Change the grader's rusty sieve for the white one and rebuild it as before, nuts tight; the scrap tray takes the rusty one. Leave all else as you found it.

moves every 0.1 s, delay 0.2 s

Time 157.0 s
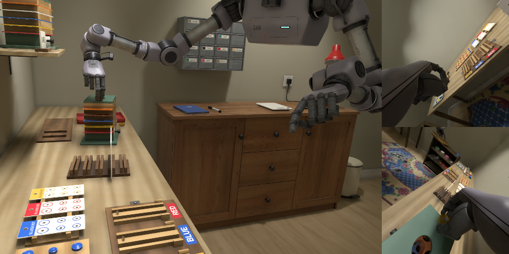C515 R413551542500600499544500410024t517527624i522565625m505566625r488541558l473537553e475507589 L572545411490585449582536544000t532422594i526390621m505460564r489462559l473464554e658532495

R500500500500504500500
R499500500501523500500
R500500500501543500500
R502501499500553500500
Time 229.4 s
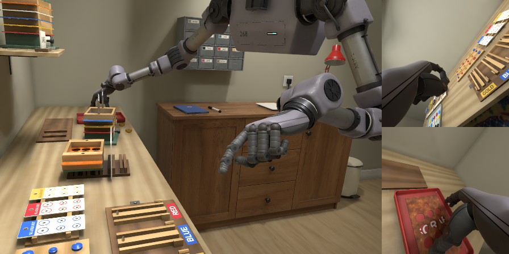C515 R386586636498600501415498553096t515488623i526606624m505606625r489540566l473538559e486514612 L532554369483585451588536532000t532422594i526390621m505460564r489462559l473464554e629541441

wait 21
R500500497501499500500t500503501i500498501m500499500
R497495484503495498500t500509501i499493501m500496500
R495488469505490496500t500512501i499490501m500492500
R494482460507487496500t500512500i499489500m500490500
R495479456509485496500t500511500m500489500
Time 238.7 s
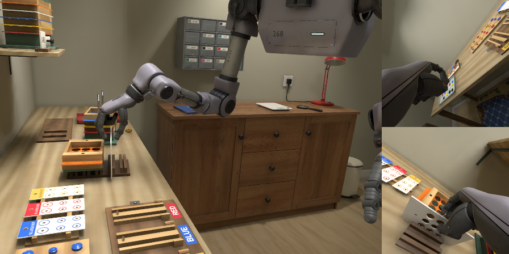C515 R442571476490599497404489476019t515530624i522564625m505563625r489540566l473538560e531550532 L575554339490585449582536544000t532422594i526390621m505460564r489462559l473464554e660541424

Rt500504500i500495500m500495500
Rt500504500i500495500m500495500
Rt500504500i500495500m500495500
Rt500504500i499495500m500495500
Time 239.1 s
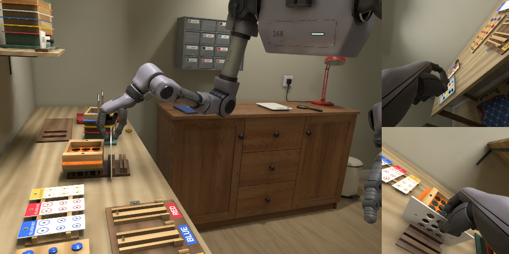C515 R442571476490599497404489476008t515535624i521558625m505557625r489540566l473538560e531550532 L575554339490585449582536544000t532422594i526390621m505460564r489462559l473464554e660541424

Rt500505500i499495500m500495500
Rt500501499i500499499m500499499
Rt501513495i500494497m500494496r500500498l500500499
Rt503525488i499489494m500489492r500500497l500500497
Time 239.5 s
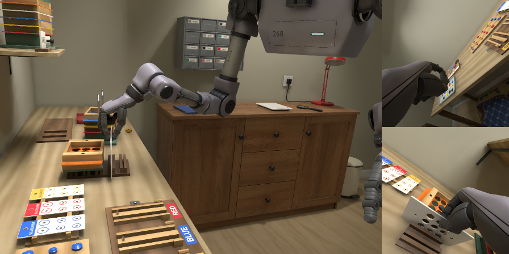C515 R441571476490599497404489476000t515538625i521553626m505553626r489540566l473538560e531550532 L575554339490585449582536544000t532422594i526390621m505460564r489462559l473464554e660541424

Rt504532484i499485493m500485491
Ri499485493r500500497
Rr500500497l500500498
Rl500500498
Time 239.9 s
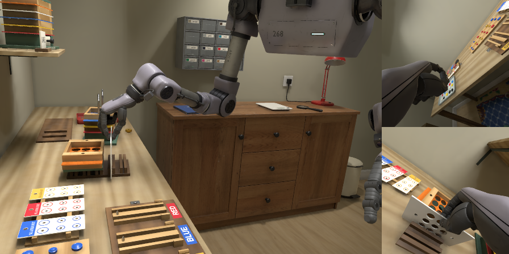C515 R442571476490599497404489476000t514541623i521553625m505553625r489540562l473538557e532550532 L575554339490585449582536544000t532422594i526390621m505460564r489462559l473464554e660541424

Rr500500497l500500498
Rl500500498
Rt505529485r500501497l500501498
R500497500
R500483500r500501498l500501498
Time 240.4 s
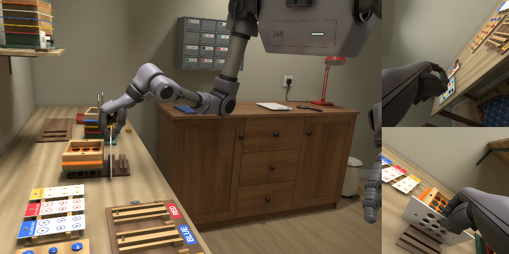C515 R442571476490599497404489476000t514541623i521553625m505553625r489540559l473538554e532550532 L575554339490585449582536544000t532422594i526390621m505460564r489462559l473464554e660541424

R501468499
R507463498497497502500
R516465496493494504500r500501499l500501499
R524475497490492506500
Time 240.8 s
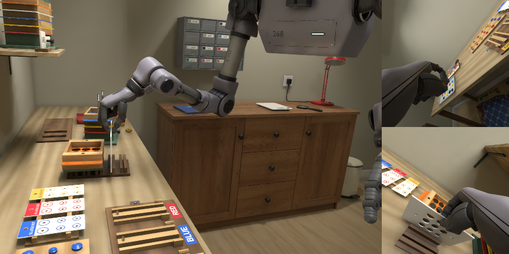C515 R443560476488599495404487474000t515541623i521553625m505553625r488541557l473539552e529549531 L575554339490585449582536544000t532422594i526390621m505460564r489462559l473464554e660541424

R527483496489490508500
R525488495489489509500
R521489495489489510500
R516490495490489512500
